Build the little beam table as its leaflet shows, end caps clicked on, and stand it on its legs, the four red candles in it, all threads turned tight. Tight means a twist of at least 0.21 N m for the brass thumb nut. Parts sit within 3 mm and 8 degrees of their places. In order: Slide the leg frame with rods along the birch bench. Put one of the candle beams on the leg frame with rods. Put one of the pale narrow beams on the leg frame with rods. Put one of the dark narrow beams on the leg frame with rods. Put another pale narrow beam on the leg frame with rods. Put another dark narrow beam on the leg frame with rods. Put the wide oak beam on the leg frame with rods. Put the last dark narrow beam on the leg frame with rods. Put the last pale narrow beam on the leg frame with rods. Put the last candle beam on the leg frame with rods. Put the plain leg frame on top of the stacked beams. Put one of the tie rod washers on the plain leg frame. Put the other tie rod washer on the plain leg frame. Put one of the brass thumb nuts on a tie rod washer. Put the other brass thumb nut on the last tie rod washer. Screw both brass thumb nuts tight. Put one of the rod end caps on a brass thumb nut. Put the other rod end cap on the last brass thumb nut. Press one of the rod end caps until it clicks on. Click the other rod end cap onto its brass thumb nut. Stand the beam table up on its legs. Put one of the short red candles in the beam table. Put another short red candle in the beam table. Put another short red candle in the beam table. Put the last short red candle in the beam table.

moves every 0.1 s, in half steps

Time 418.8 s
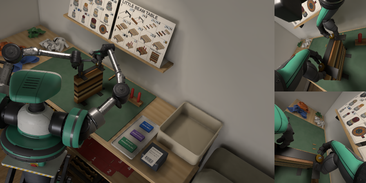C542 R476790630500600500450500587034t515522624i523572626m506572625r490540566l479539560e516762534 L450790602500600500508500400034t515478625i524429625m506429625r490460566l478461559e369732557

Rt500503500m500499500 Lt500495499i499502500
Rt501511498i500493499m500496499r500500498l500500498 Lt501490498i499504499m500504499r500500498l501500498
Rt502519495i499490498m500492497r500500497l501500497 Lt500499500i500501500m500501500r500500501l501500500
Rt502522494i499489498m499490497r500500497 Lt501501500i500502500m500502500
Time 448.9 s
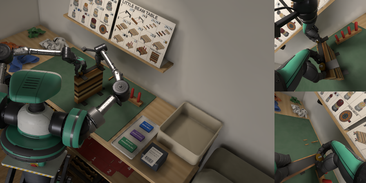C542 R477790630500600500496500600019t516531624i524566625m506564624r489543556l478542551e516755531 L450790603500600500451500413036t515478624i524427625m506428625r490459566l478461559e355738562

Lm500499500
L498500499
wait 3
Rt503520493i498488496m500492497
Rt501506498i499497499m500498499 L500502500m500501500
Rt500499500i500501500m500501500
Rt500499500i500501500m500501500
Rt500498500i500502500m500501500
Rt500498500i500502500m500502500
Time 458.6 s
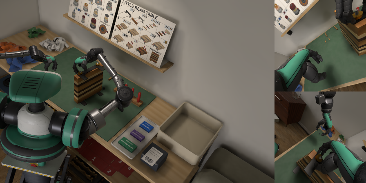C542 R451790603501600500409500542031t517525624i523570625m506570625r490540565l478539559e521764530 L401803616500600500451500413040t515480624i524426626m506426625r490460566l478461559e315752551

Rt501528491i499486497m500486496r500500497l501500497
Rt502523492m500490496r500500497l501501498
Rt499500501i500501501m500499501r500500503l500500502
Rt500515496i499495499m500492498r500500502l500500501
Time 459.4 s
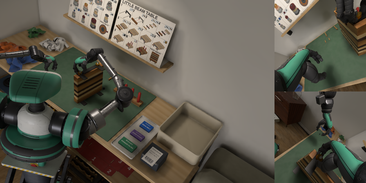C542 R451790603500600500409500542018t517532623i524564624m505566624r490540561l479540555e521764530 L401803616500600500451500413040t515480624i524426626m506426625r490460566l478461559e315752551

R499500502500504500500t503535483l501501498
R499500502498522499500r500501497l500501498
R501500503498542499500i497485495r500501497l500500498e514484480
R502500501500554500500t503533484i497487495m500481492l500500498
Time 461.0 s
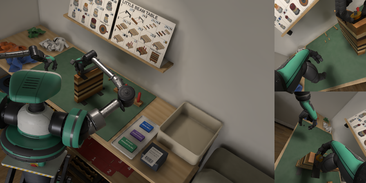C542 R451790603501600500446500584023t515529624i525565625m507568625r490542556l478542551e524758525 L401803616500600500451500413040t515480624i524426626m506426625r490460566l478461559e315752551

Rt499499500i499502500m500502500
Rt499498500i500502500m500503500
Rt499491500i499507500m500507500r500500503l500499503
Rt499489500i499509500m500508500r500499504
Rt500489500i499506500m499507500r500498508l501498506
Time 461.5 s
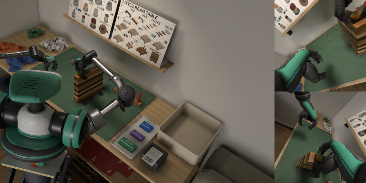C542 R451790603501600500446500584037t514522623i524573625m507576625r490541559l478541554e524758525 L401803616500600500451500413040t515480624i524426626m506426625r490460566l478461559e315752551

Rt500491500i500501500m499500500r500499506l500499503
Rt501494501m500496500l500500503
Rr500500502l500500502
Rt501498501m500498500r500500502
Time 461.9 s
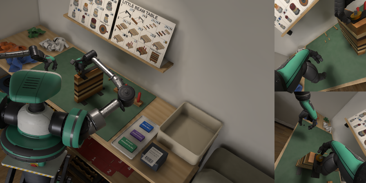C542 R451790603501600500446501584041t515517624i524573625m507573625r490540565l478540558e523758525 L401803616500600500451500413040t515480624i524426626m506426625r490460566l478461559e315752551

Rt501499501
Rt501500501l501500501
Rt501501501
R498498499t500502500i500498500m500497500l501499501
R498486499t500506500i500496501m500496501
R500472500t500507499m500496500
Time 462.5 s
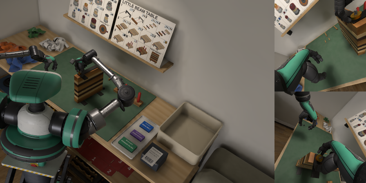C542 R451789603501600500446501584035t515521625i524570625m506570625r490540566l479539559e523757525 L401803616500600500451500413040t515480624i524426626m506426625r490460566l478461559e315752551

R502454501t500503499i499500500m500501500
R502444504t501509498i499496499m500495499r500500499l500500499
R511436516t500502500i500499500m500499500r500499500l500500501
R525434529t500505499i500496499m500497499r500500499l500501500e481476509
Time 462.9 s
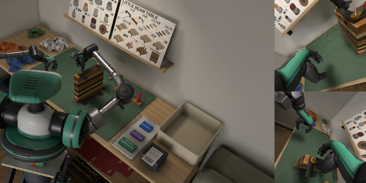C542 R453778605501600500446500584026t515527624i523568625m506567625r490540566l479539559e521754526 L401803616500600500451500413040t515480624i524426626m506426625r490460566l478461559e315752551

R545432543t501511497i500493498m500495498r500500497l500501498e477474512
R563434551t500498500i500501500m500501500r500501500l501500500
R580446557t500496501m500502501r500500501l500499501
R590464560499500502500l500500501
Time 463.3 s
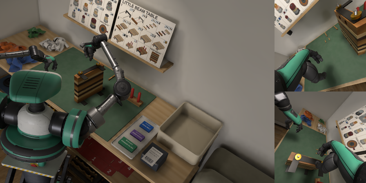C542 R466766615501600500446501584025t515527623i524568625m506568625r490540566l479539559e517751528 L401803616500600500451500413040t515480624i524426626m506426625r490460566l478461559e315752551

R597488560498498503500l500500501
R596510557497496505500
R593532555495494509500
R585552553494494510500
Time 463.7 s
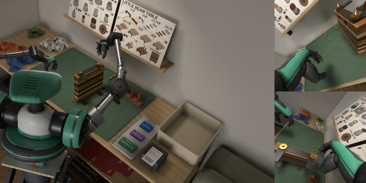C542 R485769626496600496443501582027t515526624i524568625m506568625r490540566l479539560e513753534 L401803616500600500451500413040t515480624i524426626m506426625r490460566l478461559e315752551

R575574547495496509500
R563592542497498505500e479534524
R549608536e490540522
R537616529500500500500e499548513
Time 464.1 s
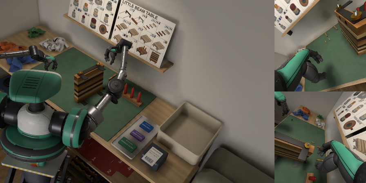C542 R496788634492599494441500581027t515526624i524568625m506568625r490540566l479539560e508760539 L401803616500600500451500413040t515480624i524426626m506426625r490460566l478461559e315752551

R520624521e510558506
R510622518502500501500e515556502
R497624512
R490626508
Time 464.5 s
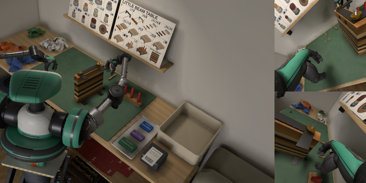C542 R498813637492599494441500581027t515526624i524568625m506568625r490540566l479539560e510772540 L401803616500600500451500413040t515480624i524426626m506426625r490460566l478461559e315752551

R483622506
R479616504
R478598501
R481576500
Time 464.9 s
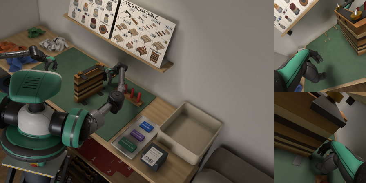C542 R494835638492599494441500581027t515526624i524568625m506568625r490540566l479539560e510783540 L401803616500600500451500413040t515480624i524426626m506426625r490460566l478461559e315752551

R486554501e496518500
R491534499
R496516500
hold
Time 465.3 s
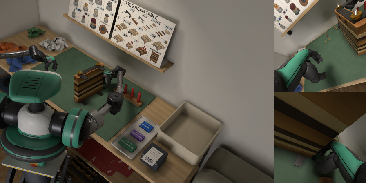C542 R492841638492599494441500581027t515526624i524568625m506568625r490540566l479539560e509786540 L401803616500600500451500413040t515480624i524426626m506426625r490460566l478461559e315752551

hold
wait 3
R502498501
hold
hold
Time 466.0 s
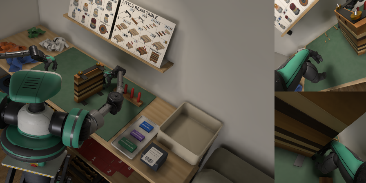C542 R492841638492599494441500581027t515526624i524568625m506568625r490540566l479539560e509786540 L401803616500600500451500413040t515480624i524426626m506426625r490460566l478461559e315752551

hold
R498502499500502500500
R496506500499504502500t500504500i500498500m500498500l500500499
R492514498499506502500t500500501i500499500m500499500l500500499
R489522498498508503500t500503500i500498500m500498500
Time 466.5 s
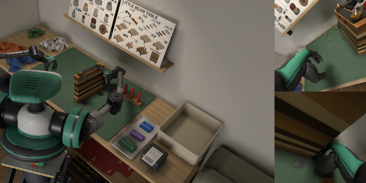C542 R491842638491599494443500582024t515528624i524567625m506567625r490540566l479539559e509787540 L401803616500600500451500413040t515480624i524426626m506426625r490460566l478461559e315752551

R492526498t500498500i500500501m500501500l500500501
R492526498t500499500i500500501l500500501
R495524497500502500500i500501500m500501500
R497518498i500500499
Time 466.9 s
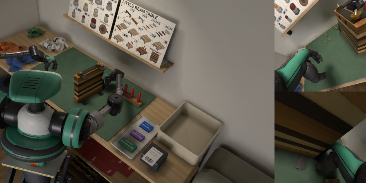C542 R490847638490599493445500584026t515526624i524567626m506568625r490540566l478539560e510789540 L401803616500600500451500413040t515480624i524426626m506426625r490460566l478461559e315752551

R500512500
R500508500
hold
hold
Rt500503500i500498500m500498500
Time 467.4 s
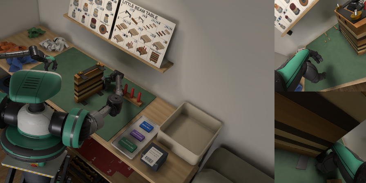C542 R490849638490599494446500584026t515526624i524567625m506567625r490540566l478539560e509790540 L401803616500600500451500413040t515480624i524426626m506426625r490460566l478461559e315752551

Rt500505500i500496500m500496500
Rt500505500
Rt500504500i500496500m500496500
Rt500504500i500496500m500495500
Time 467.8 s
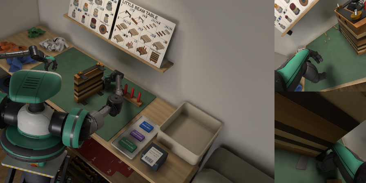C542 R490849638490599494446500584018t515531624i524563625m506565625r490540566l478539560e509790540 L400803616500600500451500413040t515480624i524426626m506426625r490460566l478461559e315752551

Rt500504500i500496500
Rt500504500i500496500m500495500
Rt500504500i500496500m500495500
Rt500504500i500496500m500495500
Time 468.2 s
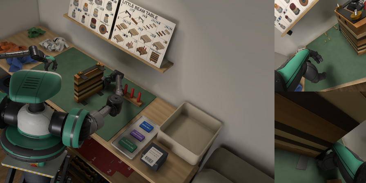C542 R490849638490599494446499584010t515535625i524559625m507562626r490540566l478539560e509790540 L400803616500600500451500413040t515480624i524426626m506426625r490460566l478461559e315752551

Rt499500500i500501500m500494500
Rt500501499i500499499m500498499
Rt500506498i499497499m500497498l501500499
Rt501511497i499495499m499495498r500500497l501500497
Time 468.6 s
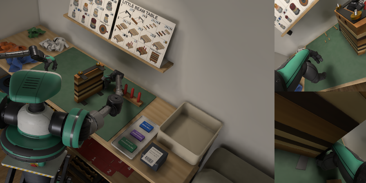C542 R490849638490599494446499584009t515535624i524558625m507561626r490540566l479539560e509790540 L401803616500600500451500413040t515480624i524426626m506426625r490460566l478461559e315752551

Rt501513496i499494498m499494497
Rr500500497
Ri499494498m500493497r500500497l501500497
hold
